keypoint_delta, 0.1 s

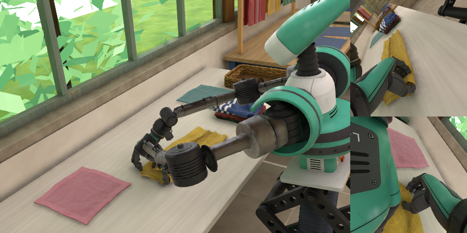R -168 862 1295, 0 100 0, -98 0 -19, 35, tips 15 22 124, 21 72 125, 4 72 125, -12 72 122, -28 74 109. L -71 862 1209, 0 100 1, -56 1 -83, 35, tips 15 -22 125, 21 -72 126, 4 -72 125, -13 -72 122, -28 -75 109. Base. Camera 880, -3 45 89, 100 7 0

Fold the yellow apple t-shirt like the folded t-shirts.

R500502500504500501495501500t501499500i500500500m500500500r500500500l500500500 L500501500497501496502501504t500499500i499500500m500500500r500500500l500501500
